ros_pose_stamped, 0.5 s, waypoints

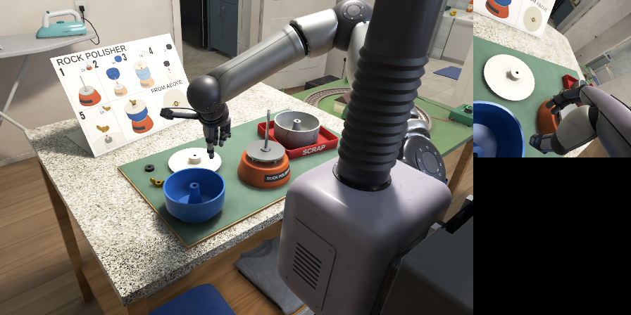R 462 -67 1029, 0 -1 -100, 62 -78 0, 43, tips 12 11 104, 20 67 105, 6 67 105, -8 34 55. Base. Camera -136 346 1471, 66 -53 -54, -61 -79 3
pose: {position: {x: 0.4622, y: -0.0673, z: 1.0287}, orientation: {x: 0.945, y: 0.328, z: -0.001, w: 0.003}}
gripper: {position: 0.0426}
thumb: {thumb_x: 0.0123, thumb_y: 0.0114, thumb_z: 0.1045}
index: {index_x: 0.0201, index_y: 0.0666, index_z: 0.1053}
middle: {middle_x: 0.0056, middle_y: 0.0666, middle_z: 0.1050}
ring: {ring_x: -0.0085, ring_y: 0.0338, ring_z: 0.0553}
base: {forward: 0.0000, left: 0.0000, turn_left: 0.000}

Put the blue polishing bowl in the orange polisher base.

pose: {position: {x: 0.4463, y: 0.0090, z: 0.9868}, orientation: {x: 0.935, y: 0.356, z: 0.000, w: 0.002}}
gripper: {position: 0.0429}
thumb: {thumb_x: 0.0121, thumb_y: 0.0112, thumb_z: 0.1042}
index: {index_x: 0.0201, index_y: 0.0675, index_z: 0.1056}
middle: {middle_x: 0.0056, middle_y: 0.0667, middle_z: 0.1051}
ring: {ring_x: -0.0085, ring_y: 0.0338, ring_z: 0.0554}
base: {forward: -0.0002, left: 0.0001, turn_left: 0.000}
